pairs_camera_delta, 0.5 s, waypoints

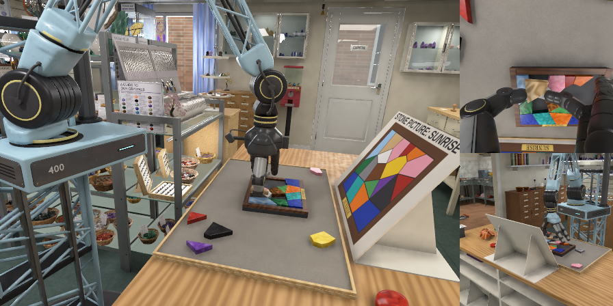R 85 95 789, -3 95 32, 22 -30 93, 30, tips 0 -29 158, 30 114 166, 0 24 160, -30 116 164. Camera 383, 4 -95 -30

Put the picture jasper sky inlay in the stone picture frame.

position x=-1 y=+6 z=+10 rotation rx=+0.2 ry=-3.2 rz=-1.1 grip=-15 thumb thumb_x=+0 thumb_y=+1 thumb_z=-1 index index_x=+0 index_y=+0 index_z=+0 middle middle_x=+0 middle_y=-3 middle_z=-1 ring ring_x=+0 ring_y=+2 ring_z=-1
